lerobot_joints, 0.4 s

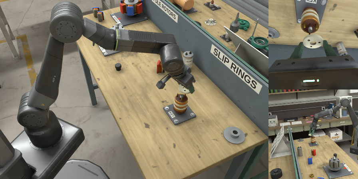R joints 52 37 67 16 52 -35, 446 -515 153, 41 -18 -89, 40 92 0, 60. Torso joints 455. Camera -311 -716 903, 60 37 -71, 48 -88 -4
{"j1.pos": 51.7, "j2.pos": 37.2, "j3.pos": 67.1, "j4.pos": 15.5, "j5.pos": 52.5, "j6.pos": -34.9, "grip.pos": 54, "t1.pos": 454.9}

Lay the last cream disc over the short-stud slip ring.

{"j1.pos": 55.5, "j2.pos": 36.5, "j3.pos": 67.3, "j4.pos": 21.5, "j5.pos": 57.7, "j6.pos": -51.6, "grip.pos": 49, "t1.pos": 454.9}
